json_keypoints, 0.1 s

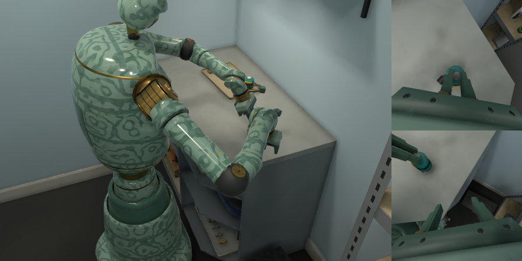R 461 -259 879, 31 27 -91, 66 -75 0, 69. L 524 -74 848, 32 -33 -89, -72 -70 0, 17. Base. Camera -156 -1113 1790, 29 73 -63, 92 -39 -2
{"right": {"points": [424.0, -291.3, 988.1, 431.8, -225.2, 878.8, 490.7, -292.0, 878.9]}, "left": {"points": [485.2, -34.5, 954.3, 510.7, -87.0, 847.8, 537.4, -61.0, 847.9]}, "base": [0.0, 0.0, 0.000]}

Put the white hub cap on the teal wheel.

{"right": {"points": [424.0, -290.8, 988.4, 431.8, -224.7, 879.0, 490.7, -291.4, 879.1]}, "left": {"points": [485.4, -34.4, 945.6, 517.2, -81.2, 839.3, 531.7, -67.0, 839.3]}, "base": [0.1, -0.1, 0.000]}
